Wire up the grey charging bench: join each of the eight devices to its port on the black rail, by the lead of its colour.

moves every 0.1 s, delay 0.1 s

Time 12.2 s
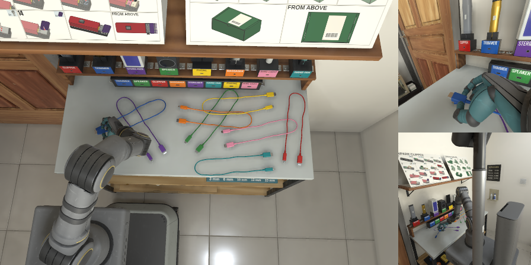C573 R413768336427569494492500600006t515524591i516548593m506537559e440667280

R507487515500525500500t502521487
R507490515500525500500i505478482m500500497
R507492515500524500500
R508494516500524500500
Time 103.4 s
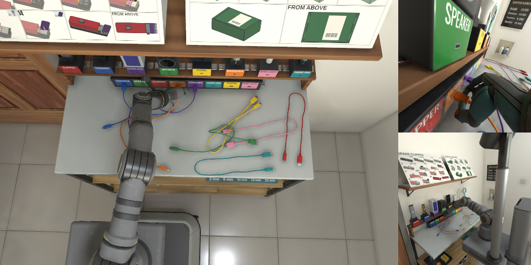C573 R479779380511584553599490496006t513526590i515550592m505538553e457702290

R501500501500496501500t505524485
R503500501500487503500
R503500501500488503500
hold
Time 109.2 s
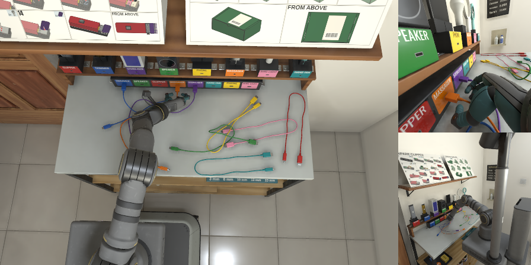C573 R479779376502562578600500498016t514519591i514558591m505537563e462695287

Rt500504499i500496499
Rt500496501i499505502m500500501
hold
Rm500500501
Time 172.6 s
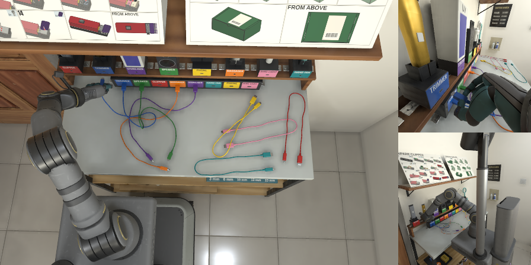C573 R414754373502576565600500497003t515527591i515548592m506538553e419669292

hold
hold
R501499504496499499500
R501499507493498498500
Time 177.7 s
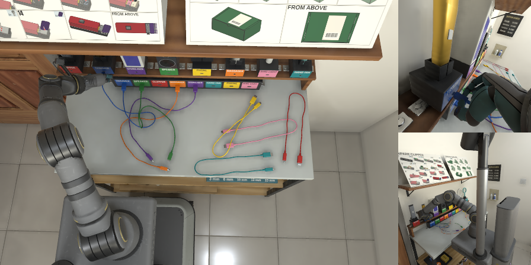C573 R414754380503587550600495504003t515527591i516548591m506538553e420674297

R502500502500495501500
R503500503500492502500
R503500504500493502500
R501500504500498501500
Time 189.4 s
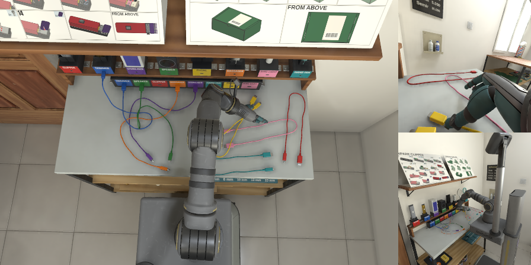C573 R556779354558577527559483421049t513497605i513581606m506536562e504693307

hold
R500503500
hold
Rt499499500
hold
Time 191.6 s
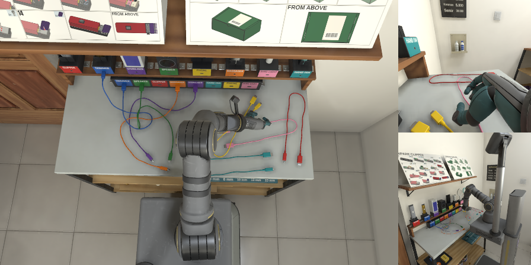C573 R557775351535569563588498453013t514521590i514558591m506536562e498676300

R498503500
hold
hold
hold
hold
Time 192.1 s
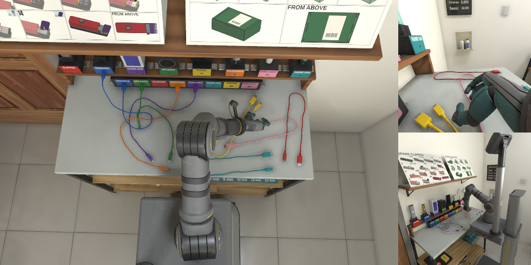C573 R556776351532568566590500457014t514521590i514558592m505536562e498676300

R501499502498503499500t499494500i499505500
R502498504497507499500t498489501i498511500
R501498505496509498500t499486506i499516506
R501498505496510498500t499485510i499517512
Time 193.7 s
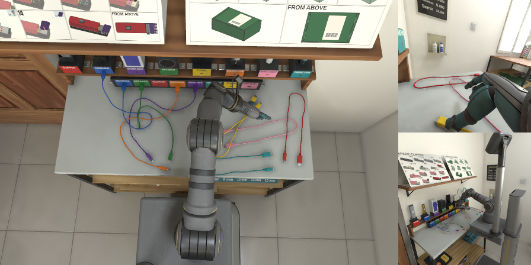C573 R558775356557577528561484423049t513498604i513581605m505536562e504691307

R501512500500501500500
R501512500
R501510500
R500507500
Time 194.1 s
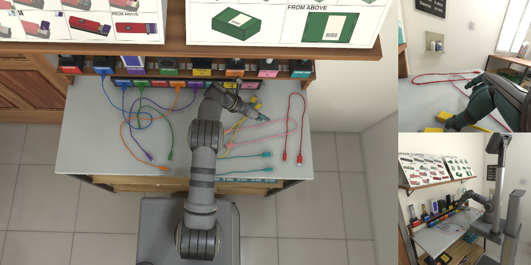C573 R558780356557577528560483422049t513498604i513581605m505536562e505694308

R500505500
R500504500
hold
R501501499
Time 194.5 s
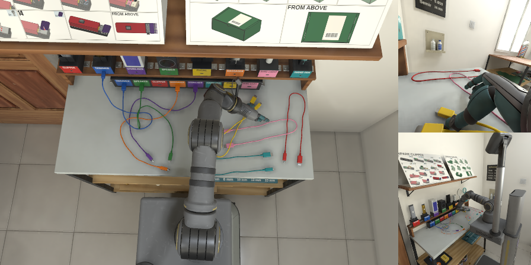C573 R558781356557577528560484422049t514498604i513581605m505536562e505696308

R504501497
R507501495
R509501493t498500501
R510501493
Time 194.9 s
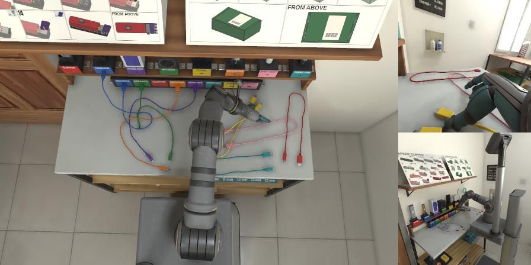C573 R560781355557577528561484422051t514496604i513581605m505536562e506695308

R510500492t497501501
R509500493t496503501
R506497496t496504500
R502494498
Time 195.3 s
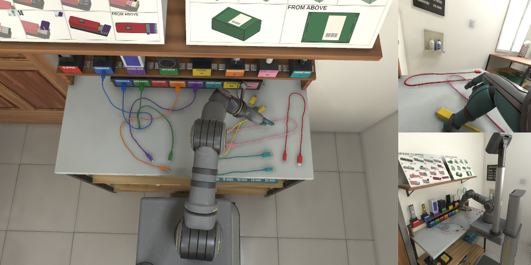C573 R563781353557577528561484422051t513495605i513581605m505536562e507693307

R501492500t497504500
R500491500t501500500
R500491501
R499491501
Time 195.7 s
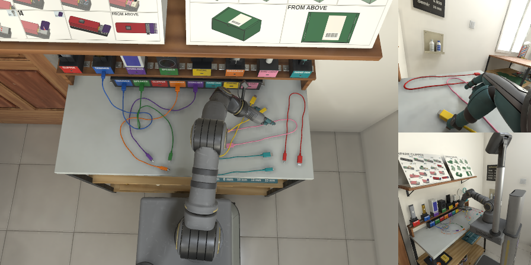C573 R563778352557577528560484422048t511498605i513581605m505536562e507691306

hold
hold
hold
R500495500502500500500t501500499i500498498
R498491500504500499500t501504495i500492490
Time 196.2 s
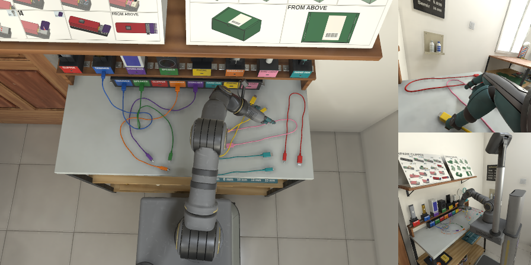C573 R563776353557577528560484422049t512497605i513581605m505536562e507689306

R494491499506501499500t501509489i500489486
R489496500507501499500t500511487i500490488
R486500500508501499500t500510490i501491494
R485503500508501499500t500510495i501490499e488498500
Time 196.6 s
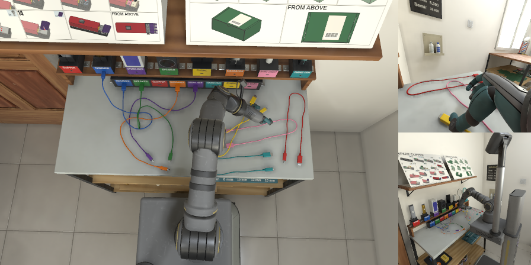C573 R560774353558574534560489421032t513508594i513568592m505536562e504686305

R486504500508502500500t501511498i501495500e488499500
R486505500507502500500t501505499i501495500e490500500
R487504501506501500500
R489503500505501499500i500497500
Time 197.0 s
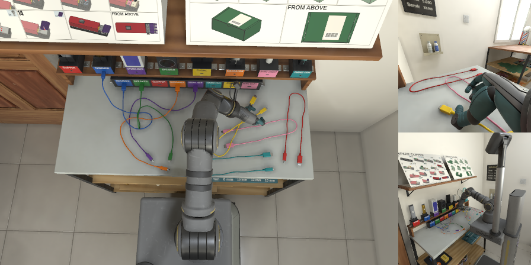C573 R554775353559570540558497419018t514518591i514560592m505536562e500686305

R493502500
Rt500502500
Rt499500500
Rt500505499i501495498m500500499
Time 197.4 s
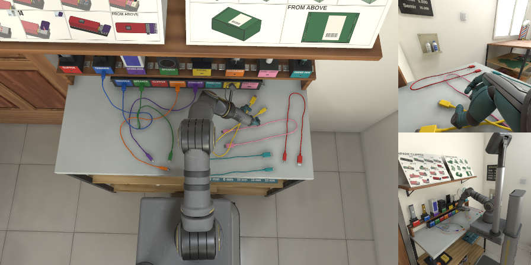C573 R552776353560568542557499418016t514518591i514558592m505536562e499686305

Rt500502500i500500499m499500500
Rt500504499i500497499m500500499
Rt500500501i499503501m500500501
R504502502
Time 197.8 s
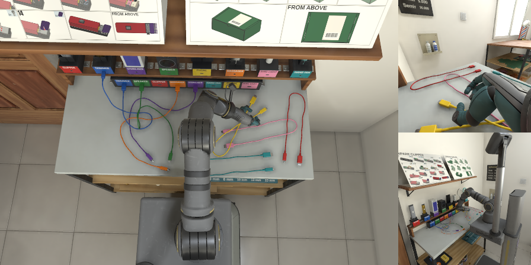C573 R552776353560568542557499418012t514522590i514556591m505536562e499686305

R510505506500500501500
R516509510t500499500i500501500
R519512512500500501500
R518515512500501501500
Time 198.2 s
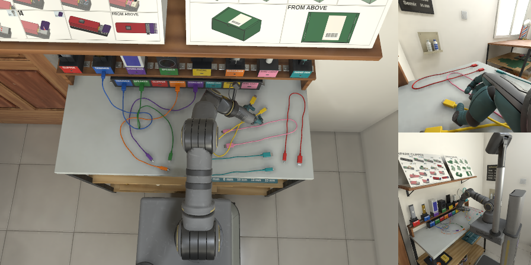C573 R557779356560569541557500418014t514520591i514558591m505536563e502691307

R514516509
R509516506
R505513503
R503509502
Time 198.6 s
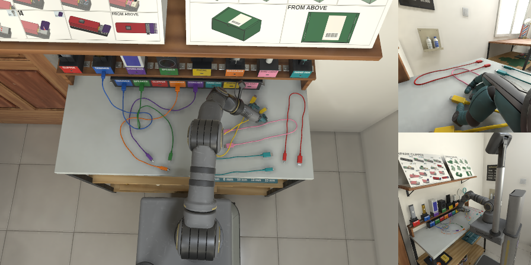C573 R561785359559569541556500417014t514520591i514558591m505536563e505698308

hold
R501502500
Rm500500499
hold
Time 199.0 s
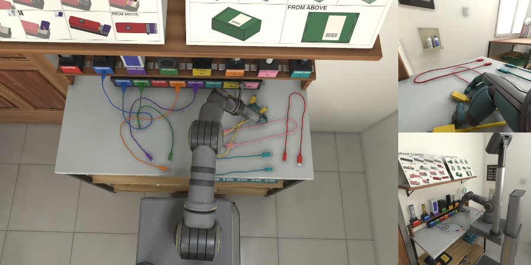C573 R561786359559569541557500418014t515520590i514558591m505536563e505699309

R501502500500500501500t500503500i500498501
R501501500497500505500t500505500i500496501
R502500500494500509500m500500501
R501500500495500508500i500495500
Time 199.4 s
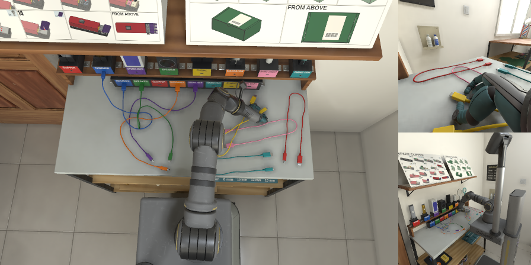C573 R561786359556574538557500417009t515524590i515555591m505536562e507698308

Rt500502500i501495500
Ri501495500
Rt500502500i501496500
Rt499503500i500495500
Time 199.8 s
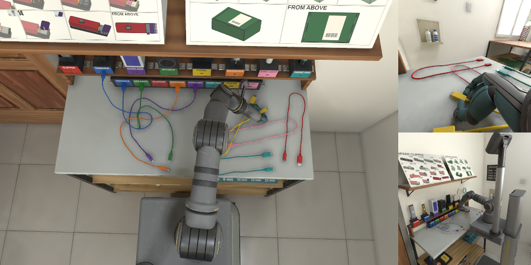C573 R561786359553576537556501417005t515526590i516550591m505536563e508697308

Rt499501500i499500500
Rt500504498i501495498m500500499
R500498500t501511494i502489494m500500497
R499486499503500495500t501515492i503485491
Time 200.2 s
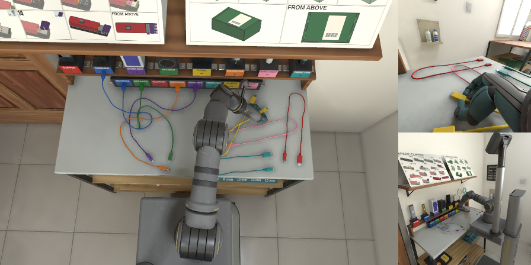C573 R561786359553576537557501418003t515527590i515549591m505536562e508697308

R497470498506499491500t501511495i502489494m500500497
R489455495505497493500t500507497i501493496m500500497
R482446491502495497500
R475441489500493500500i502492496m500500497
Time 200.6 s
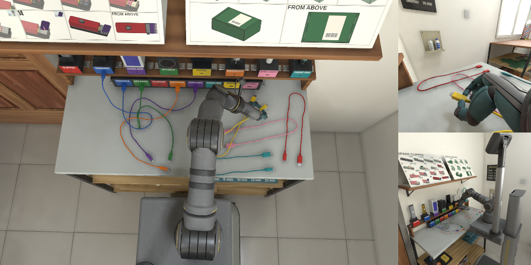C573 R558771357557570543560501420003t515527590i515549592m505536558e503684304

R470441489499492500500t501509496i502491495
R467442490499491501500t501511495i502489494m500500497
R466443491499491501500t502512494i502488493
R464444490499491501500t501514493i502487492m500500498
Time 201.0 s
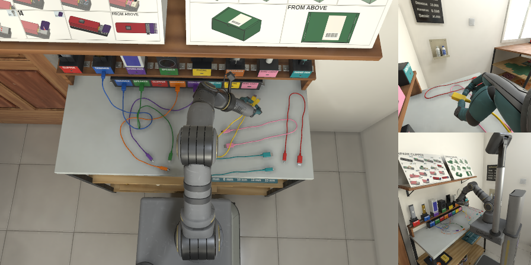C573 R545749354551570549569501427003t515527590i515548592m505536555e499664291

R463446487498491500500t502515492i503485491m500501498
R461448484498490500500
R461450480499490501500
R461452476499490501500i503486490
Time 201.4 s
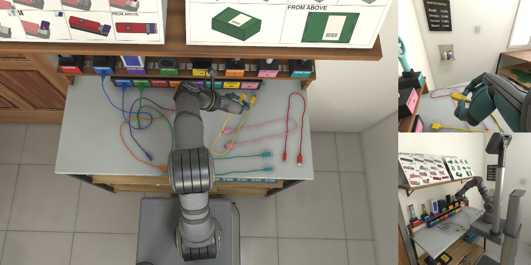C573 R530729348544571555578501437003t515527591i516548592m505537553e496652274

R460454473499490501500
R459456472499490500500
R458457472498490501500
R456457476498490501500
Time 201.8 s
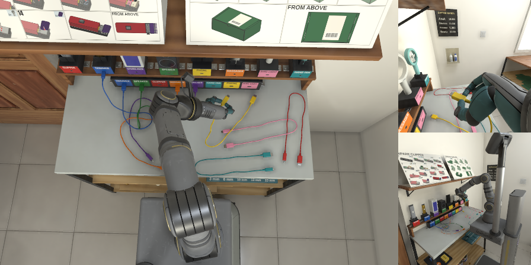C573 R515712337536572559585501448003t515527591i515548592m505537553e497646254

R454457481498490501500
R450460486499489500500
R448467491499489500500
R455493499498489501500
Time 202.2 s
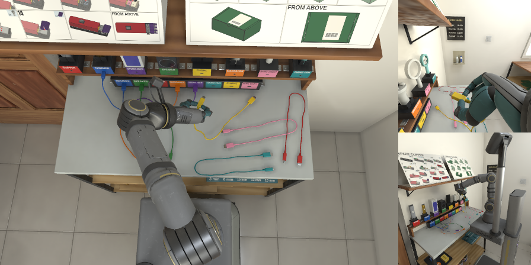C573 R496697330527573563592500461003t515527591i515548592m505537553e498645245

R467522507498489501500
R487546516498489501500
R502556522499490501500t501511494i503489493
R513558529499491501500t501512493i503488492
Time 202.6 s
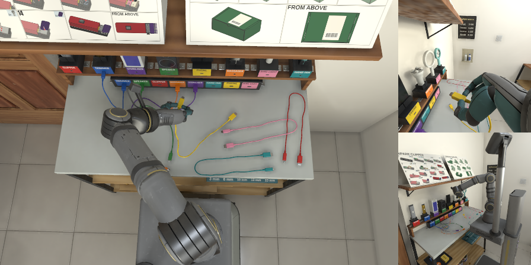C573 R488710335517575564596500474003t515527591i515548592m505537553e495645251

R516556534499491501500t501514492i503487491
R517553539499491500500t501516491i503486490
R518551541499491500500
R519549543499491501500
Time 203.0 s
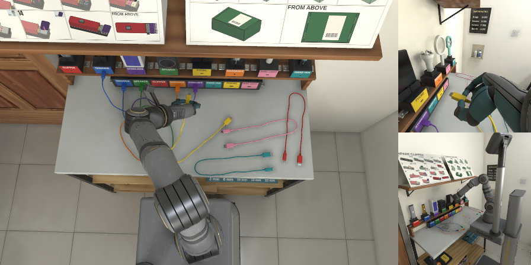C573 R493730349510576565599500485003t515527591i516548592m505537553e492649266

R520548544499491501500t502515492
R520544542500492501500e494523540
R519539538500493500500
R516530531500495500500
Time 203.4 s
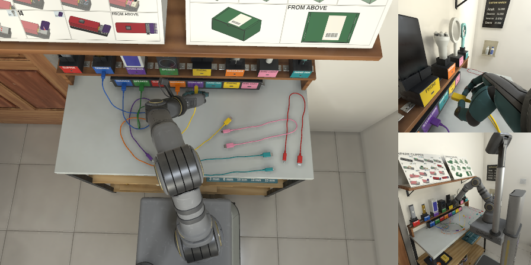C573 R499748364503577564600500495003t515527590i516548592m505537553e490658282

R513523524
R508513514
hold
Rt502511495i502489493
